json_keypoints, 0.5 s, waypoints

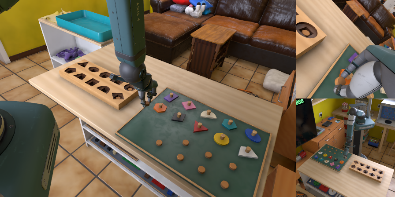R 417 -340 67, -1 0 -100, 71 -71 -1, 9, tips 15 29 124, 15 63 125, 7 44 71. Base. Camera -133 -208 559, 74 -18 -64, -20 -98 5
{"arm": {"points": [418.4, -340.0, 186.8, 407.1, -329.4, 66.9, 427.8, -350.2, 66.7], "thumb": [15.1, 29.0, 124.3], "index": [15.2, 62.6, 125.5], "middle": [6.6, 44.0, 70.8]}, "base": [0.0, 0.0, 0.000]}

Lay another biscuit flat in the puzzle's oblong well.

{"arm": {"points": [582.8, -256.0, 186.6, 571.5, -250.6, 66.6, 593.8, -262.4, 66.6], "thumb": [14.6, 31.0, 124.6], "index": [15.4, 59.9, 125.0], "middle": [6.6, 43.9, 70.5]}, "base": [0.2, 0.0, 0.001]}
